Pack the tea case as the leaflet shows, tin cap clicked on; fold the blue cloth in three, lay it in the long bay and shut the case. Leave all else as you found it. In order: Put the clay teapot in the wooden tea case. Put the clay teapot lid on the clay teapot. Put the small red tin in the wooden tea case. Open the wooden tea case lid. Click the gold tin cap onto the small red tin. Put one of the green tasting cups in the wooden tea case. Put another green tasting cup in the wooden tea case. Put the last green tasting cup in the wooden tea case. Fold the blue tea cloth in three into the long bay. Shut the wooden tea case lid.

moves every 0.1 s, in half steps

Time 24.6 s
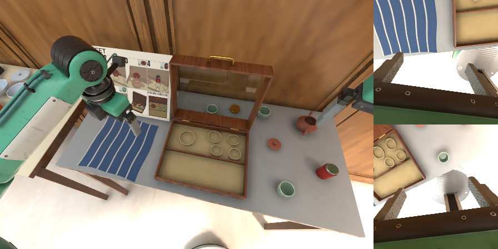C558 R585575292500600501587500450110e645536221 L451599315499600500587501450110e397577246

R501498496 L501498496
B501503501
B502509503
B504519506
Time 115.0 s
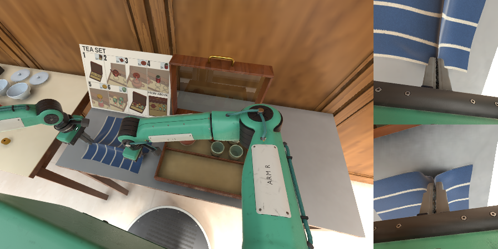C558 R448662318485599504472500404003e546590305 L391662333515599496472500404002e313573284

R507430517 L507430517
R511444535 L511442535
R515460549 L516458548
R517482561 L518482559
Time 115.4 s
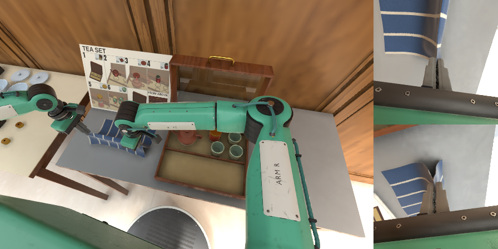C558 R449651325485599504472500404003e548583305 L393650339515599495472500404002e314572286

R520500566 L518502565e524514559
R520516566 L519516568e528512562
R519526563 L520524566
R518536559 L517532561
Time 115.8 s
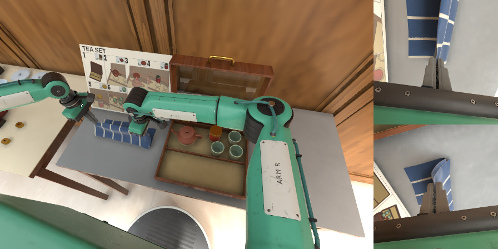C558 R453653339486599504473500404003e548585305 L397653353516599495472499404002e320575298

R517540556 L515540556
R514548547 L512548544
R510552533502500501500 L510552533
R506542519 L507542522
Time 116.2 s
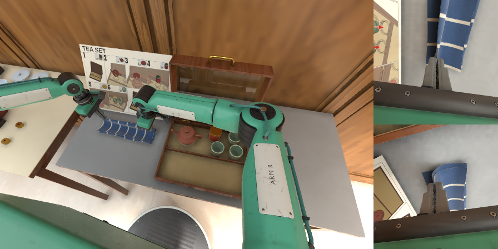C558 R456663349485599504473500404003e546590305 L400663363516599495472499404002e325579307

R504528508 L503528510502500501500
R504512501 L502512501
R503504499
hold
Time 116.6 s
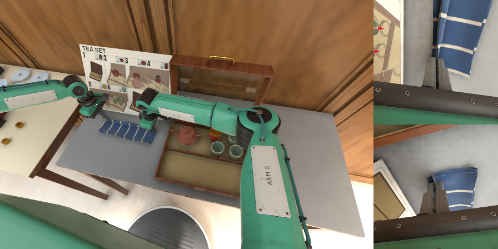C558 R457667351485599504473500404003e545592304 L400667365516599495472500404002e327581308

hold
R501498498
hold
R501494498 L501496498
R501488498 L501490498
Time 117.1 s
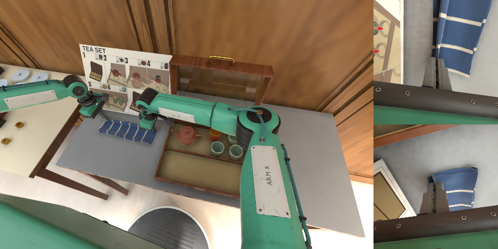C558 R457667351485599504473500404003e545592304 L400667365515599495472500404002e327581308

R501478496 L501480498
R501468496 L501466496
R502450494 L501450492
R502434488 L502432488
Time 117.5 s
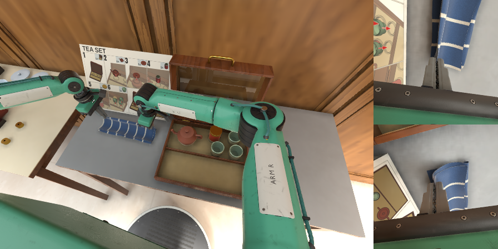C558 R457659350485599504472500404003e546589305 L400659364515599496472500404002e326579307

R502420482500498500500 L503420480500498500500
R503408478 L503408473
R505400472500498500500 L501402465499496502500
R505396466500496500500 L503396461
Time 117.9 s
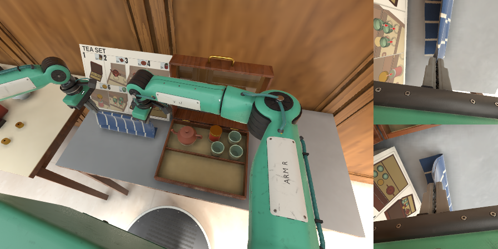C558 R457640345485599505474500403003e550579305 L400640358515599496474500403002e322575302

R510396463 L508398458498496499500
R517400462498496499500 L515400455
R529410457e534444488 L529408451498498499500e497482497
R546422452500496500500e548452483 L543420447500498500500e505484510
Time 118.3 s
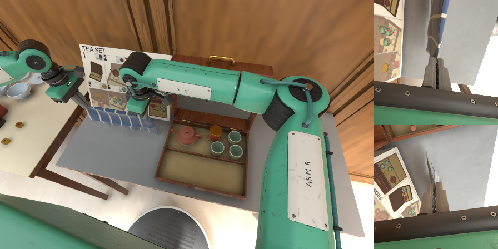C558 R461620337485599504476500403003e556567304 L404620349516599496476500403002e319572298

R562438447 L561436445e515488524
R578456444 L574454443499498502500e526492543
R588472445 L587470443e534490556
R595486445 L595484444
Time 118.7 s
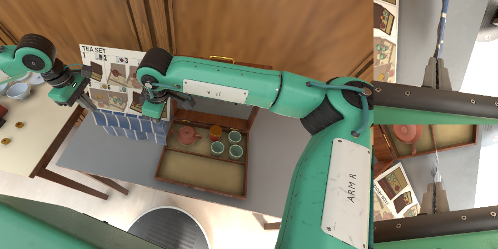C558 R477612326485599504477501403003e572562296 L419612337515599497478500403002e324569305

R599494445 L599494445498500499500
R601498445 L601498445
R600500449 L602500448
R603500452 L603500452e594490585
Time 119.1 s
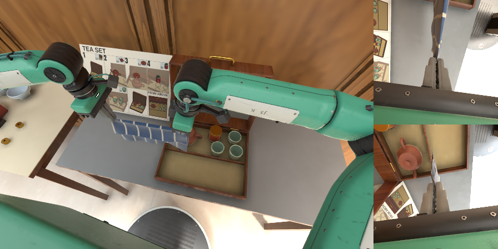C558 R498612316484599504477501403003e591563283 L440612327515599496478500403002e337568321

R605500459e583506418 L605502458
R607500464e581504409 L609502465500500500500
R607502471e571504408 L611502472
R609508478 L611508478
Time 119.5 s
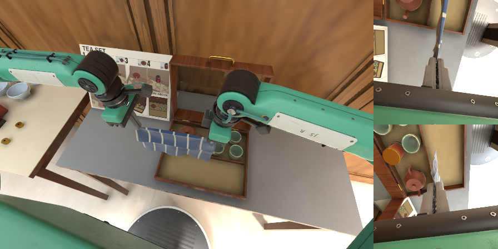C558 R520613309484599504477501403003e608564264 L462612320515599496477500403002e360565337

R604512485 L606514485500500500500
R597522488 L599526487
R581530492 L585532491
R565532495499500497500 L567534495
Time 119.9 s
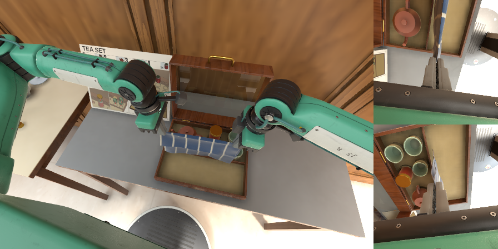C558 R539618307484599504477500403003e618569246 L482617318515599496477499403002e383567346

R544528496 L545532498
R524522498 L528526499
R511514499 L513518498
R503506499
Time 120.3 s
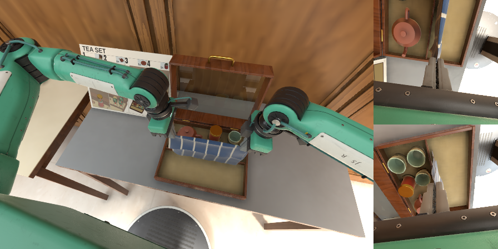C558 R544622306485599503477500403003e620571241 L487622318515599496477499403002e390570348

L500502500502500501500
hold
R499498497
hold
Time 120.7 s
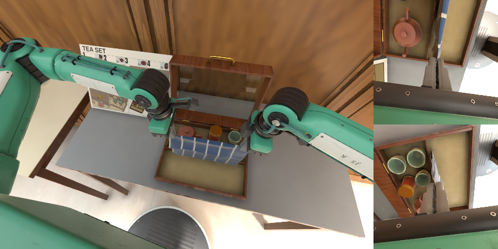C558 R544623306485599503477500403003e620571241 L487622318515599496477500403002e391570348

hold
R496498499 L494500498
hold
hold
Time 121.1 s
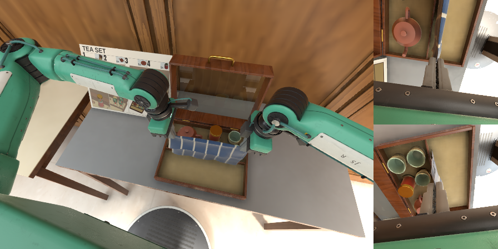C558 R544623306485599503477500403003e620571241 L487622318515599496477500403002e390570348

R498498499
hold
hold
hold
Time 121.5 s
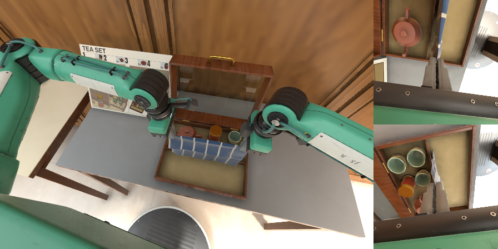C558 R544623306485599503477500403003e620571241 L487622318515599496477500403002e390570348

hold
hold
hold
R493514472 L492516474
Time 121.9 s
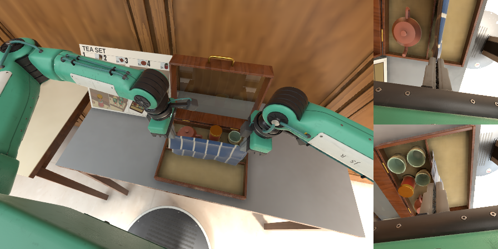C558 R544623306485599503477500403003e620571241 L487622318515599496478500403002e390570348

R486534447e512510470 L486534449
R484550429502500501500e510518463 L482550428
R483558425e511520461 L481558424
R484570429 L482572428
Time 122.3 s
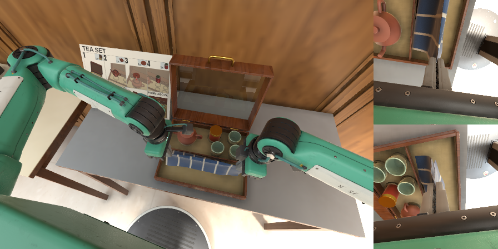C558 R541634292485599504477501403003e622574234 L483634303515599497478500403002e392575348

R485576438 L484576440
R486572447 L486574449
R489560456 L488562456
R494536481 L493536478
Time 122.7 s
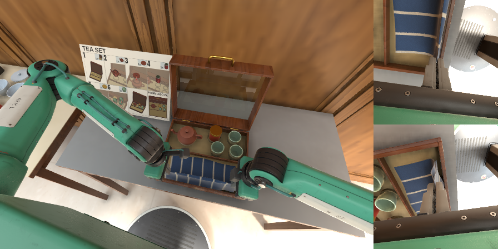C558 R538648282485599504477500403003e623581229 L481648294515599496478500403002e396586347

R499514502 L499514504
R504504527 L504506527e489490501
R506508538 L506510538
R509516547 L507516547
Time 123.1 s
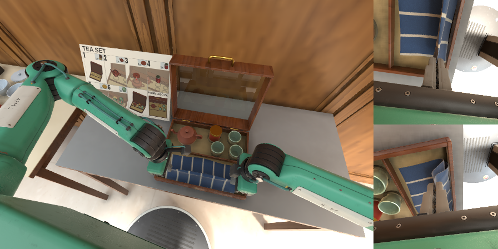C558 R540651288485599504477500403003e622583231 L483650300515599496478500403002e395586347

R510524550 L509524549
R510534546500500500500 L507534547
R508542539 L507540541
R505542529e490514524 L505542529
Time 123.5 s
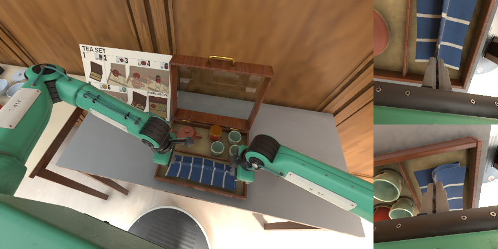C558 R542658298485599503477500403003e620586236 L485658309515599496478500403002e392589346

R504538520e491510520 L502538520
R502528511 L500530513
R500518506 L500520506
R499508502
